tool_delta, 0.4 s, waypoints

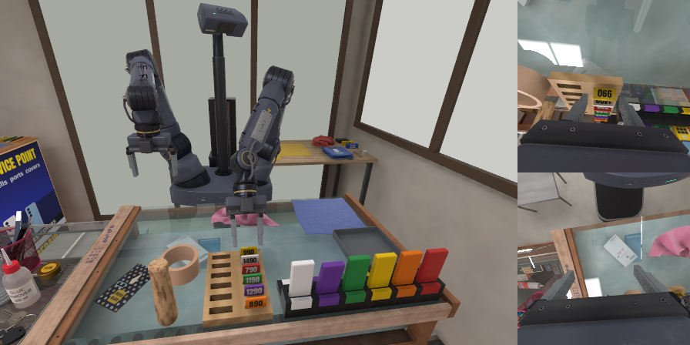R -320 304 690, 0 100 0, 100 0 8, 110. L -22 429 518, 8 82 -57, 99 0 14, 57. Base. Camera 1405, 1 40 92, 100 -2 0

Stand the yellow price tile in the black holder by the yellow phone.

R500500500 L500500520 B500500500
